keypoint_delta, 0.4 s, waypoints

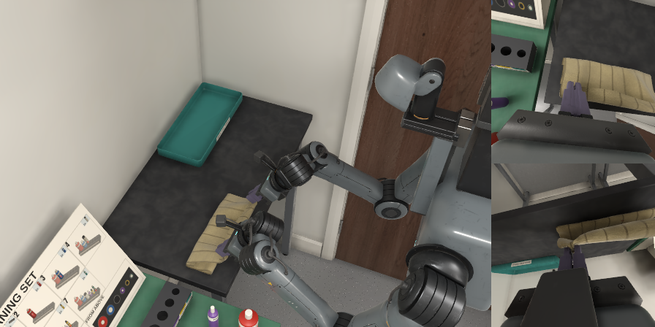R 28 1353 1092, -54 81 23, -40 -1 -92, 7. L -56 1354 907, -53 81 23, 40 0 92, 2. Base. Camera 2292, 0 74 67, 100 0 0

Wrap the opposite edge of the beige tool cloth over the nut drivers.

R529534486519515489523516498 L528535488522513494518513486 B500500500
